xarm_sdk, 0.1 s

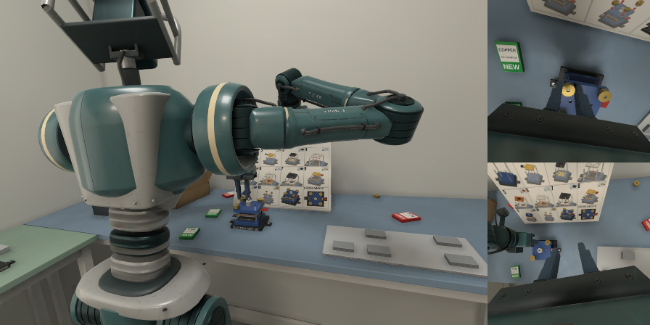R 423 -259 305, 46 11 -88, 21 -98 -1, 36. L 456 -62 93, -1 -1 -100, -2 -100 1, 23. Base. Camera -408 -415 419, 91 36 -20, 35 -93 -8
right.set_servo_cartesian([422.5, -259.2, 305.3, -179.1, -28.0, 11.6])
right.set_gripper_position(276)
left.set_servo_cartesian([455.7, -61.5, 93.1, 179.4, 0.5, -1.2])
left.set_gripper_position(180)
base.move(0.0, 0.0, 0.0)

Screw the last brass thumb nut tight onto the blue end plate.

right.set_servo_cartesian([421.0, -258.2, 306.0, -179.2, -28.1, 11.7])
left.set_servo_cartesian([451.2, -59.3, 94.6, 179.1, 1.0, -29.2])
left.set_gripper_position(118)
base.move(0.0, 0.1, 0.0)
